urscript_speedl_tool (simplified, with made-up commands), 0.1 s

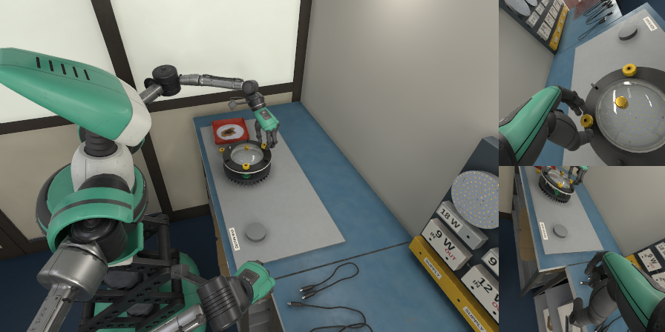R -13 650 291, 1 100 1, 50 -1 87, 30, tips 16 16 107, 16 78 107, 6 43 74, -10 40 66, -21 39 60. L 50 694 908, -1 100 2, -64 -2 77, 33, tips 16 -23 124, 24 -71 125, 7 -71 125, -10 -41 60, -21 -40 54. Base. Camera 1605, -1 67 74, 100 1 0

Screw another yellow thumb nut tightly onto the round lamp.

right: speedl(in_tool([0.000, 0.000, 0.000, 0.00, 0.00, 0.00]), a=5)
right: rq_move(176)
right: set_thumb([0.000, 0.000, 0.000])
right: set_index([0.000, 0.000, 0.000])
right: set_middle([0.000, 0.000, 0.000])
right: set_ring([0.000, 0.000, 0.000])
right: set_little([0.000, 0.000, 0.000])
left: speedl(in_tool([0.000, 0.004, 0.001, 0.00, 0.00, -1.65]), a=5)
left: rq_move(169)
left: set_thumb([-0.011, -0.003, 0.000])
left: set_index([0.000, 0.000, 0.000])
left: set_middle([-0.010, 0.016, 0.002])
left: set_ring([0.000, 0.000, 0.000])
left: set_little([0.000, 0.000, 0.000])
set_base([0.000, 0.000, 0.00])
